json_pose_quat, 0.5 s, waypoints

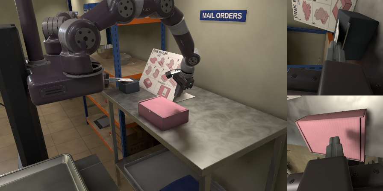R 534 -68 146, -2 41 -91, 3 -91 -41, 0. L 442 481 97, 98 1 -17, -17 0 -98, 0. Base. Camera -108 -891 560, 44 81 -37, 87 -49 -4
{"right": {"position": [0.534, -0.068, 0.146], "rotation": [0.208, -0.978, -0.015, 0.005], "gripper": 0.000}, "left": {"position": [0.442, 0.481, 0.097], "rotation": [0.457, -0.544, 0.540, -0.452], "gripper": 0.000}, "base": [0.000, 0.000, 0.000]}

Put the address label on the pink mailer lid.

{"right": {"position": [0.533, -0.068, 0.146]}, "left": {"position": [0.442, 0.480, 0.162], "gripper": 0.003}}
